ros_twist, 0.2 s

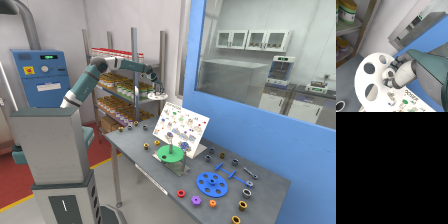R 498 -525 328, 1 0 -100, 62 -78 1, 31, tips 15 22 124, 22 67 126, 4 68 125. Base. Camera -800 -455 729, 91 -12 -40, -11 -99 5

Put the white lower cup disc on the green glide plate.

twist: {linear: {x: -0.287, y: 0.012, z: -0.015}, angular: {x: -0.01, y: 0.03, z: -0.34}}
gripper: {position: 0.016}
thumb: {thumb_x: 0.000, thumb_y: 0.000, thumb_z: 0.000}
index: {index_x: 0.000, index_y: 0.000, index_z: 0.000}
middle: {middle_x: 0.000, middle_y: 0.000, middle_z: 0.000}
cmd_vel: {linear: {x: 0.000, y: 0.000}, angular: {z: 0.00}}
